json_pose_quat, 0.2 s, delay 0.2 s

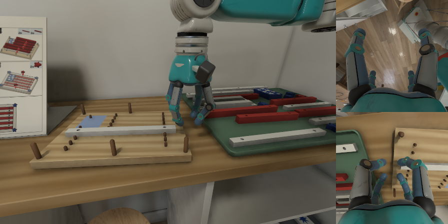R 358 -273 58, -2 2 -100, 97 23 -1, 38, tips 0 -26 123, 25 0 123, 0 25 123, -26 0 123. L 332 248 203, 0 0 -100, 0 -100 0, 126, tips 0 73 123, 73 0 123, 0 -73 123, -73 0 123. Base. Head -38 24. Camera 150 -57 202, 72 -56 -41, -62 -79 0
{"right": {"position": [0.358, -0.273, 0.058], "rotation": [0.013, -0.622, -0.783, -0.001], "gripper": 0.038, "thumb": [0.000, -0.026, 0.123], "index": [0.025, 0.000, 0.123], "middle": [0.000, 0.025, 0.123], "ring": [-0.026, 0.000, 0.123]}, "left": {"position": [0.332, 0.248, 0.203], "rotation": [0.000, 1.000, 0.000, -0.001], "gripper": 0.126, "thumb": [0.000, 0.073, 0.123], "index": [0.073, 0.000, 0.123], "middle": [0.000, -0.073, 0.123], "ring": [-0.073, 0.000, 0.123]}, "base": [0.000, 0.000, 0.000], "head": [-0.663, 0.420]}

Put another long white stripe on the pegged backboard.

{"right": {"position": [0.302, -0.351, 0.056], "rotation": [0.026, -0.609, -0.793, 0.003], "gripper": 0.037, "thumb": [0.000, -0.025, 0.123], "middle": [0.000, 0.025, 0.124]}, "left": {"position": [0.332, 0.249, 0.203]}}
